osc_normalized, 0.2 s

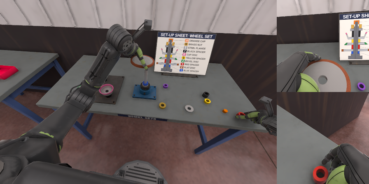R 488 -531 818, 44 24 -87, 47 -88 0, 33, tips 15 14 124, 15 79 125, 6 43 74, -10 40 66, -21 39 60. L 577 67 1053, 20 -47 -86, -92 -39 -1, 96, tips 14 20 119, 21 -114 120, 3 -113 122, -13 -108 121, -28 -104 102. Base. Camera 101 10 1342, 66 11 -74, 17 -99 0

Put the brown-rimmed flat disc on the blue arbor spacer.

[0.000, 0.002, -0.002, 0.000, 0.000, 0.000, 0.32, 0.000, 0.000, 0.000, 0.000, 0.000, 0.000, 0.000, 0.000, 0.000, 0.000, 0.000, 0.000, 0.000, 0.000, 0.000, 0.041, -0.111, -0.063, -0.006, -0.008, -0.001, -1.00, 0.000, 0.000, 0.000, 0.000, 0.000, 0.000, 0.000, 0.000, 0.000, 0.000, 0.000, 0.000, 0.000, 0.000, 0.000, 0.000, 0.000, 0.000]
